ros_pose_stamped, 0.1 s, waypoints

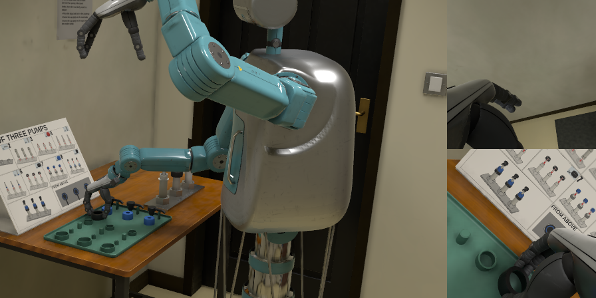R 502 -348 24, 0 0 -100, 87 -49 0, 37, tips 15 20 124, 21 73 126, 4 72 126. L 433 224 605, 0 0 -100, -100 0 0, 96, tips 15 12 123, 21 -106 124, 4 -106 125. Base. Camera 357 1534 761, -13 -96 -26, -99 11 7
right_pose: {position: {x: 0.5018, y: -0.3479, z: 0.0239}, orientation: {x: -0.864, y: -0.503, z: 0.000, w: 0.001}}
right_gripper: {position: 0.0371}
right_thumb: {thumb_x: 0.0151, thumb_y: 0.0205, thumb_z: 0.1242}
right_index: {index_x: 0.0210, index_y: 0.0727, index_z: 0.1258}
right_middle: {middle_x: 0.0045, middle_y: 0.0724, middle_z: 0.1255}
left_pose: {position: {x: 0.4331, y: 0.2240, z: 0.6050}, orientation: {x: 0.707, y: -0.707, z: -0.001, w: 0.001}}
left_gripper: {position: 0.0960}
left_thumb: {thumb_x: 0.0152, thumb_y: 0.0120, thumb_z: 0.1231}
left_index: {index_x: 0.0212, index_y: -0.1057, index_z: 0.1242}
left_middle: {middle_x: 0.0041, middle_y: -0.1062, middle_z: 0.1253}
base: {forward: 0.0000, left: 0.0000, turn_left: 0.000}

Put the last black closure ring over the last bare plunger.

right_pose: {position: {x: 0.4889, y: -0.3578, z: 0.0594}, orientation: {x: -0.864, y: -0.503, z: -0.001, w: -0.003}}
right_gripper: {position: 0.0226}
right_thumb: {thumb_x: 0.0154, thumb_y: 0.0294, thumb_z: 0.1232}
right_index: {index_x: 0.0210, index_y: 0.0647, index_z: 0.1248}
right_middle: {middle_x: 0.0043, middle_y: 0.0696, middle_z: 0.1245}
left_pose: {position: {x: 0.4333, y: 0.2237, z: 0.6050}, orientation: {x: 0.707, y: -0.707, z: 0.000, w: 0.000}}
base: {forward: 0.0001, left: 0.0002, turn_left: 0.000}
